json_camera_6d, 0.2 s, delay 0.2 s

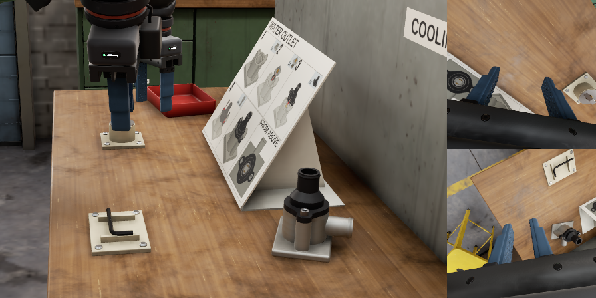R -114 -43 830, -3 79 62, 0 -62 79, 26. L -128 -90 1340, -3 94 35, -66 -28 70, 65. Base. Camera 543, 4 -94 -34
{"right": {"position": [-0.114, -0.043, 0.830], "rotation": [-0.999, -0.024, -0.025, -0.005, -0.617, 0.787], "gripper": 0.026}, "left": {"position": [-0.128, -0.090, 1.340], "rotation": [-0.753, 0.207, -0.624, -0.657, -0.285, 0.698], "gripper": 0.065}, "base": [0.000, 0.000, 0.000]}

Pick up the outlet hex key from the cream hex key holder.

{"right": {"position": [-0.083, -0.048, 0.840], "rotation": [-1.000, -0.025, -0.015, 0.009, -0.754, 0.657], "gripper": 0.026}, "left": {"position": [-0.147, -0.028, 1.263], "rotation": [-0.424, 0.301, -0.854, -0.905, -0.179, 0.386], "gripper": 0.065}, "base": [0.000, 0.000, 0.000]}
